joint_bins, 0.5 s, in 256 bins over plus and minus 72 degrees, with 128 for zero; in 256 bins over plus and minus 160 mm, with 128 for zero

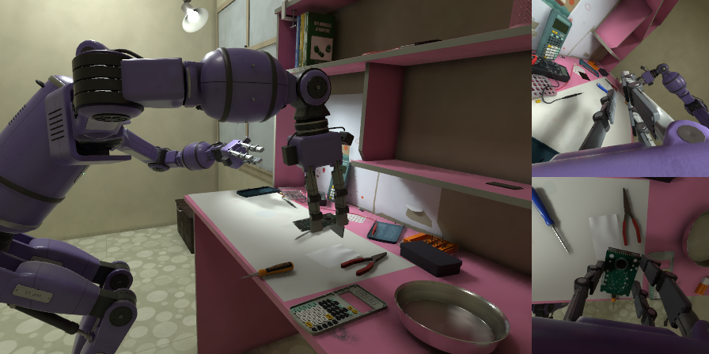R joints 129 119 -92 86 -80 81 8, 532 -620 120, 15 -6 -99, -23 -97 3, 59. L joints 76 55 -35 107 -47 26 -6, 630 -90 154, 18 -98 5, -50 -5 87, 17. Torso joints 222. Camera 148 -1121 328, 44 87 -21, 89 -45 2

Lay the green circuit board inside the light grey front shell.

118 114 124 81 139 136 70 110 128 128 128 128 128 128 128 34 128
